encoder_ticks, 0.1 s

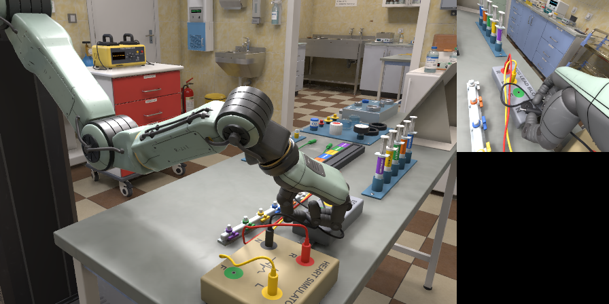R joints -7 43 71 32 -88 -25, 747 217 31, -16 20 -97, 73 68 3, 9, tips 23 37 129, 24 76 130, 8 52 90, -13 48 80. Torso joints 498. Base. Camera 1053 -318 375, -66 68 -33, 72 70 1
1973,2535,2859,2416,1047,1762,9,23,37,129,24,76,130,8,52,90,-13,48,80,498,0,0,2048

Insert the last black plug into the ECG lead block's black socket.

1976,2542,2842,2430,1044,1748,8,23,37,129,24,76,130,7,53,89,-13,48,80,498,0,0,2048
